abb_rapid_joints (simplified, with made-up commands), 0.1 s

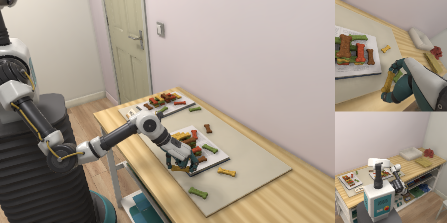R joints 24 36 90 17 -79 30, 528 -497 74, -1 -1 -100, 85 -52 0, 65, tips 15 6 124, 24 85 126, 6 87 125, -10 43 56, -22 42 51. Torso joints 320. Base. Camera 245 -1152 734, 30 81 -51, 93 -37 -5
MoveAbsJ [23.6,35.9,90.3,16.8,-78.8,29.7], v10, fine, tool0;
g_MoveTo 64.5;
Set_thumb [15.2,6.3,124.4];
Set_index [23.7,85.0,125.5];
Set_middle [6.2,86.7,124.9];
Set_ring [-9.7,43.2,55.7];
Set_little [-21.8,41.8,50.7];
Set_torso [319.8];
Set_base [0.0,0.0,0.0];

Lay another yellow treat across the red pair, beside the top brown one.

MoveAbsJ [22.5,40.0,91.5,26.8,-76.0,21.0], v400, fine, tool0;
g_MoveTo 49.5;
Set_thumb [16.6,20.2,124.2];
Set_index [23.0,74.0,124.7];
Set_middle [6.0,84.8,124.8];
Set_ring [-9.9,42.6,55.9];
Set_little [-21.5,41.8,50.7];
Set_base [0.0,-0.1,0.0];
